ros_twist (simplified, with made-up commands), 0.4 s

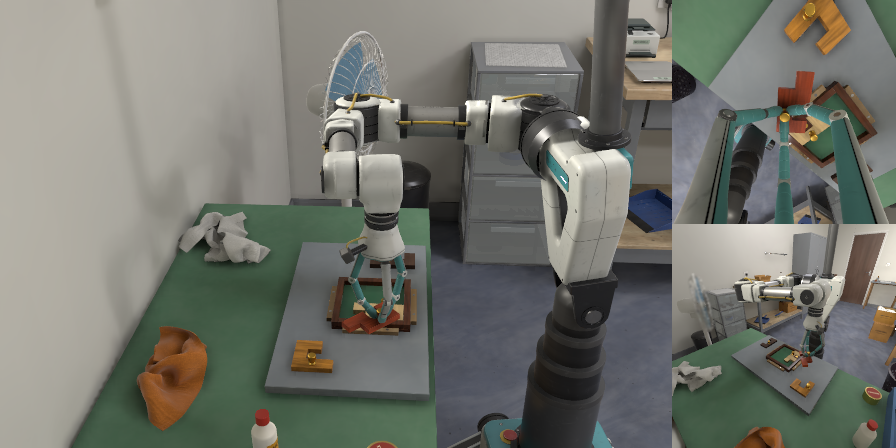R 424 71 895, 0 0 -100, 11 -99 0, 8, tips 0 -9 199, 9 6 199, -10 6 199. Base. Camera 548 1109 1708, -4 -86 -51, -100 6 -3

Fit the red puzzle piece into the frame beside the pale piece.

twist: {linear: {x: 0.045, y: -0.081, z: 0.000}, angular: {x: 0.00, y: -0.02, z: -1.75}}
gripper: {position: 0.007}
thumb: {thumb_x: 0.000, thumb_y: 0.000, thumb_z: 0.000}
index: {index_x: 0.000, index_y: 0.000, index_z: 0.000}
middle: {middle_x: 0.000, middle_y: 0.000, middle_z: 0.000}
cmd_vel: {linear: {x: 0.000, y: 0.000}, angular: {z: 0.000}}
